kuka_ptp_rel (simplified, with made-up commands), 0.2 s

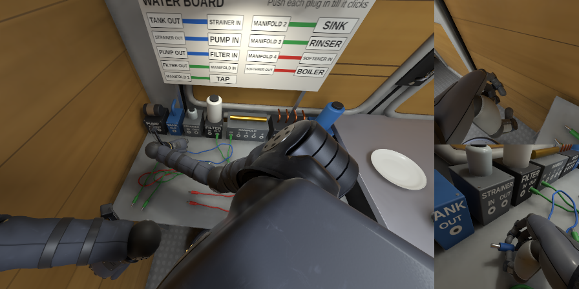R joints 24 -1 -16 67 -41 -96 139, 571 -282 26, 44 -23 -87, -45 -89 1, 1, tips 9 34 106, 19 56 107, 6 45 63, -10 43 56, -22 42 51. L joints 93 3 -133 131 70 -102 -125, 340 140 162, 50 0 -87, 0 -100 0, 14, tips 18 -26 106, 17 -67 107, 6 -44 75, -10 -40 66, -21 -39 60. Torso joints 800. Base. Head -49 54. Camera 98 -55 701, 38 -44 -81, -76 -65 0

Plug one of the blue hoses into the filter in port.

R: PTP_REL {A1 0.24, A2 -0.45, A3 -0.03, A4 -3.74, A5 -0.06, A6 3.28, A7 2.22}
R: GRIP(0.0)
